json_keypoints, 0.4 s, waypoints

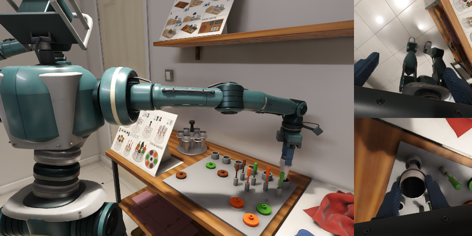R 194 -801 130, 0 0 -100, -99 14 0, 40. L 308 171 389, 0 0 -100, 0 -100 0, 110. Base. Camera -552 -432 511, 96 8 -28, 8 -100 -1
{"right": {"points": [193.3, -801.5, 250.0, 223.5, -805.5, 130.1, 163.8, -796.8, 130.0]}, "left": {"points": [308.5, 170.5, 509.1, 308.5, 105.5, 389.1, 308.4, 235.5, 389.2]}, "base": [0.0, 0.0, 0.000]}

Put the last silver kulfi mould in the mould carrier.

{"right": {"points": [291.6, -687.8, 283.8, 315.6, -691.2, 163.6, 266.1, -682.3, 164.0]}, "left": {"points": [308.9, 170.3, 509.1, 308.8, 105.3, 389.1, 308.7, 235.3, 389.1]}}
